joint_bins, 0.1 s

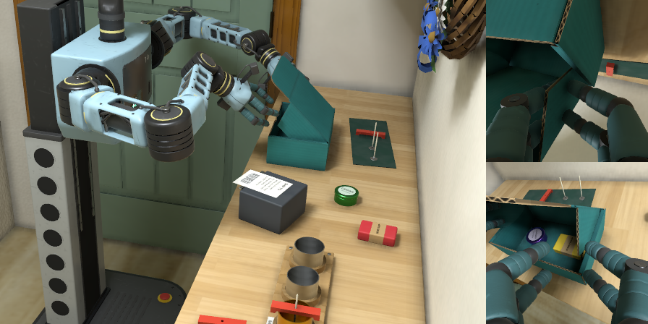R joints 93 33 -84 133 -136 74 -1, 443 43 147, 69 45 -56, 40 -89 -22, 37, tips 18 -26 131, 19 27 131, -19 27 131, -19 -26 131. L joints 125 97 -126 128 -97 29 112, 511 273 117, 76 -45 -46, 36 89 -28, 0, tips 18 7 129, 19 -8 131, -19 -11 131, -19 2 126. Torso joints 585. Base. Camera 673 -1438 785, -17 87 -47, 98 21 5

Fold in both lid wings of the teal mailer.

127 127 126 128 121 128 133 82 128 128 128 128 128 128 128 128 128 128 128 128 128 128 128 128 128 128 128 0 128 128 128 128 128 128 128 128 128 128 128 128 128 128 128 128
